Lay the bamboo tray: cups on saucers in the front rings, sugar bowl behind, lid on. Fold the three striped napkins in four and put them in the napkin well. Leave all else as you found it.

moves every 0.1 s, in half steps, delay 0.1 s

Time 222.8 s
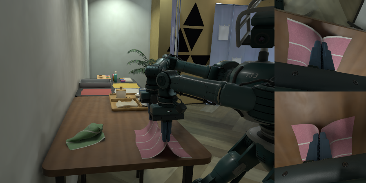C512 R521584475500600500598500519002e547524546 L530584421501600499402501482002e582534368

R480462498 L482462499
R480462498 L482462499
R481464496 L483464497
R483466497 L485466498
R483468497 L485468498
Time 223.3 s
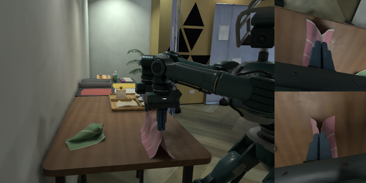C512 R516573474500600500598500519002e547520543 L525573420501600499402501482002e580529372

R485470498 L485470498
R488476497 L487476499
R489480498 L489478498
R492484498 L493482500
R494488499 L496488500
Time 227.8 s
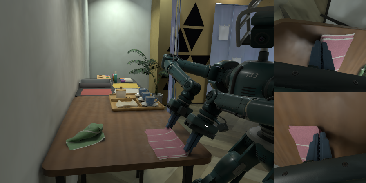C512 R542596479454589492587547516002e549524553 L551596426454588492413453484002e593539357

L500502500
hold
R500500500499500502525 L500500500502500501525
hold
R497500501 L498498499
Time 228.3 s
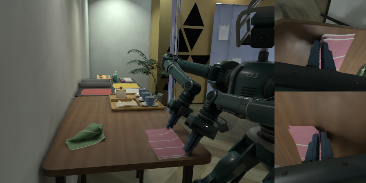C512 R542596479454588492587547516010e549524553 L552596426454588492413453484010e593539357

R496500500 L497498498
R496500500 L496498500
R498498499
R498496499 L497498501
R500494500 L500494500
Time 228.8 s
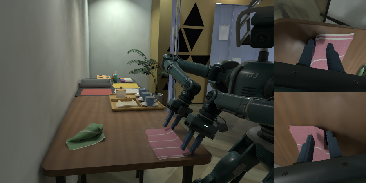C512 R541596479454588492587547516027e549524553 L551596426454588492413453484027e593539357

R502490501 L503490499
R506484501 L504486500
R509480501 L509480501
R511476502 L512476503
R515472502 L515472502
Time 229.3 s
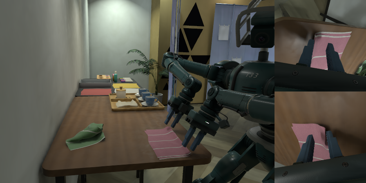C512 R542592479454588492587547516027e549522553 L552592426454588492413453484027e593538357

R517468503 L517468503
R515468502501500498500 L515468502498500499519
R507472500502498497500 L510470499499500497500
R502476497503492495500e509480501 L504474493500502496500
R497480493507488492500 L501476482501506494500
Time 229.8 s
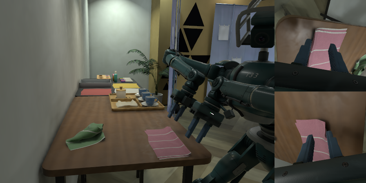C512 R546584479455589492587546518027e551517554 L556584426455589492413454484042e594533357

R493480491511482490500 L503476476501508491500
R493484489512478488500 L503478472501508487500
R493486489513476487500 L502478466500510484500
R493488489512476488500 L503478460500512481500
R494490487511474490528 L503480455501514479500
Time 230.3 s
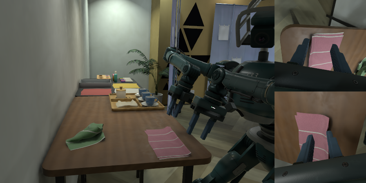C512 R544580477466594494586534538027e552514554 L556578418464593495407464491046e602531351

R494492487510474492500 L504482454501514479500
R494494487509476493500 L504482454501514479500
R497494486509474493500 L505482452501514479500
R496494484509472493500 L506482455501514479500
R497494482507470492500 L505484456500514481500
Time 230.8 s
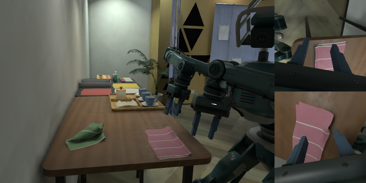C512 R543578473474596495576524561055e551514551 L557573406482598499402482504046e611531347

R498496480507468492500 L504488458500514481500
R496496479506468494500 L504490463500510484500e512492495
R497496477506466494500 L503490467501508487500
R497496477506466494500 L503490476499508490500
R497496477507464492500 L501494482498506492500
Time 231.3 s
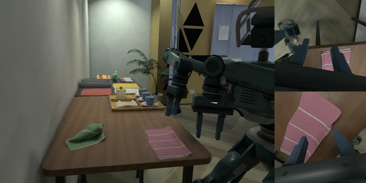C512 R542576467482598494555516582055e549515547 L558570396497600501401497514046e614530345

R497496477507464492500
R499496478506466494500e495498476
R499496478506466494500 L500500500500500500500
R499496478506466494500
R499498478506468494500
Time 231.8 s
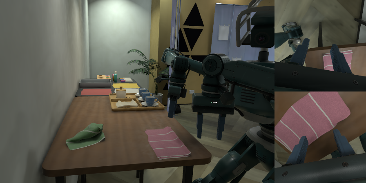C512 R541575461490599495526508596055e548516540 L558569394500600500401500516046e614529345

R499496478504470493500
R498496480504472493500
R499498483503472495500
R499498483505474496500
R499498486505478496500
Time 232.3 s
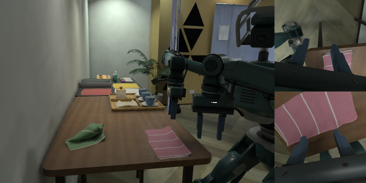C512 R541574456496600497499503600055e546518534 L558569394500600500401500516046e614529345

R499498486502480497500
R500500488502482497500
R500500493502486497500
R499500495501490498500
hold
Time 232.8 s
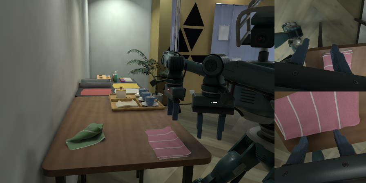C512 R541574453500600499483501599055e546519529 L558569394500600500401500516046e614529345

hold
hold
R496510500
R492520498
R486530496
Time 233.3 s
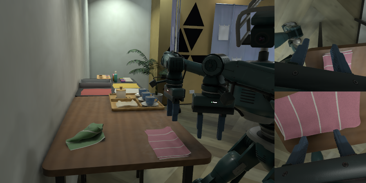C512 R540576453500600499482500598055e546520528 L558569394500600500401500516046e614529345

R484536495
R483542497502500501500
R481542496
R482544494
R486540496
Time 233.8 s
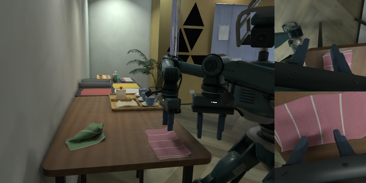C512 R536586451499600500482500598055e545525527 L558569394500600500401500516046e614529345

R489536498500500500500
R494532499
R497526498
R498522499
R499520502
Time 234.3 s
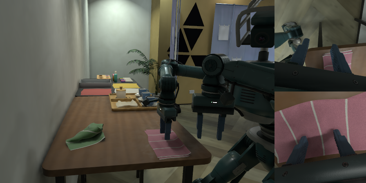C512 R534594451500600500482500598055e544530525 L558569394500600500401500516046e614529345

R501518503
R500514500e500502500
R500508500e500496496
hold
R500502500
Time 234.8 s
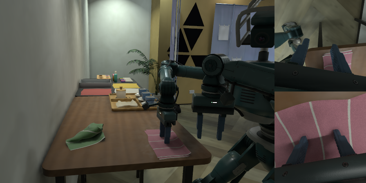C512 R534598451499600500482500598055e544531525 L558569394500600500401500516046e614529345

hold
R500500500
R500500500
R500502500
R500506500
R500508500
R500508500
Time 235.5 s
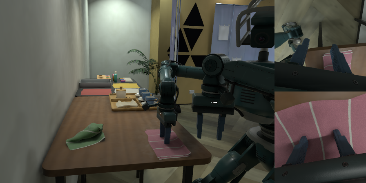C512 R534599451500600500482500598055e544531525 L558569394500600500401500516046e614529345

R500508500
R500508500501500498494
hold
hold
hold
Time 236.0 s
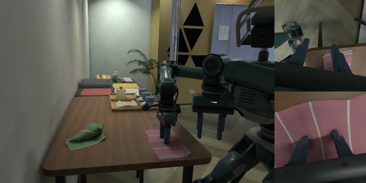C512 R534599451500600500482500598049e544532525 L559569394500600500401500516046e614529345

R499506502502500501495
hold
R501508503500500500495
hold
R501506503503500499495
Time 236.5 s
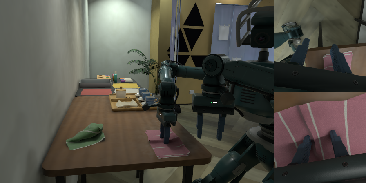C512 R534599451500600500482500598040e544532525 L559569394500600500401500516046e614529345

hold
R500508500500500500495
hold
R501508503500500500495
hold
